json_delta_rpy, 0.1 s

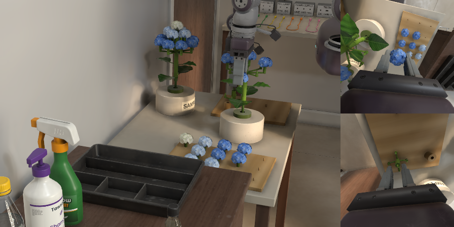R 441 -283 806, -1 0 -100, 0 100 0, 26. L 348 140 959, 1 1 -100, 1 100 1, 39. Base. Camera 88 1640 1446, 28 -89 -37, -95 -30 2

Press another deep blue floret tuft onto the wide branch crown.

{"left": {"position": {"x": 2.8, "y": -18.6, "z": 13.1}, "grip": 0.00}}
